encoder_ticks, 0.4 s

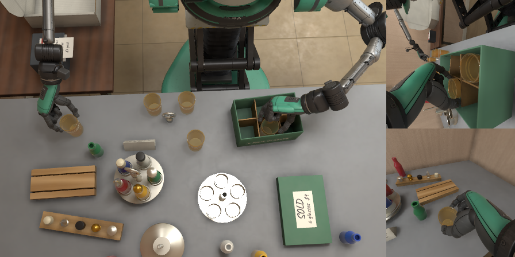R joints 77 124 -90 119 81 -17 60, 398 -525 87, 39 38 -84, 71 -71 0, 32, tips 15 14 125, 15 77 125, 6 44 66, -10 40 59, -21 40 53. L joints 38 58 -30 124 99 -68 -94, 432 107 91, 48 -34 -81, 58 81 0, 39, tips 15 -9 125, 15 -81 126, 6 -46 63, -10 -43 55, -22 -42 51. Torso joints 172. Base. Camera 758 -156 1182, -28 2 -96, 4 100 1
2922,3458,1025,3407,2974,1858,2734,32,15,14,125,15,77,125,6,44,66,-10,40,59,-21,40,53,2486,2711,1708,3458,3176,1275,975,39,15,-9,125,15,-81,126,6,-46,63,-10,-43,55,-22,-42,51,172,0,0,2048

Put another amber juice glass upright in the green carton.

2965,3492,1076,3428,3144,1775,2558,17,16,26,123,16,66,124,6,45,63,-10,41,57,-21,41,51,2514,2710,1717,3464,3191,1255,1000,40,14,-8,125,15,-80,126,6,-46,63,-10,-44,55,-22,-42,51,171,0,0,2048
